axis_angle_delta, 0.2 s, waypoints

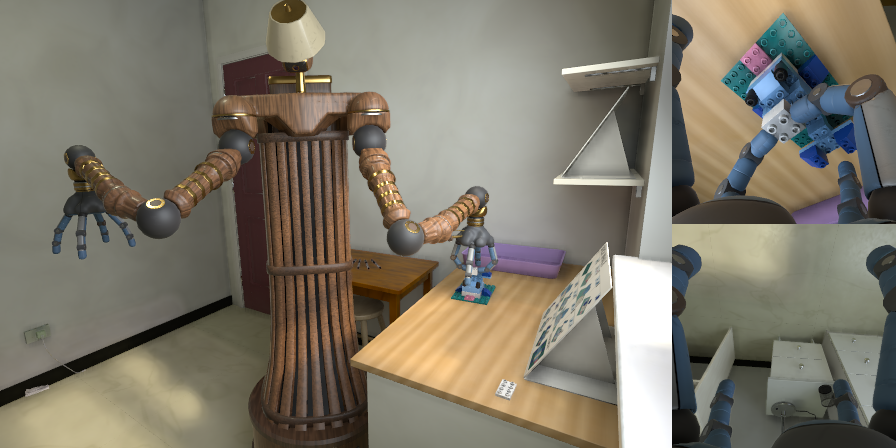R 230 -701 286, 0 0 -100, 98 17 0, 195, tips 0 -110 179, 109 0 179, 0 109 179, -109 0 179. L 190 609 94, 0 -1 -100, -56 -83 1, 25, tips 0 22 162, 116 0 177, 0 -23 162, -120 0 175. Base. Camera 1487 -10 566, -98 8 -20, 9 100 -4

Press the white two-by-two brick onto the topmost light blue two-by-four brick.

right position: 0.0 0.0 0.0
left position: -0.6 0.6 -1.1; rotation: 0.27 -0.03 -0.96 2.6; gripper: 1.1; thumb: 0.0 -1.4 -0.9; index: 0.0 0.0 0.0; middle: 0.0 2.2 -1.5; ring: 0.4 0.0 0.2
base: 0.0 0.0 0.0
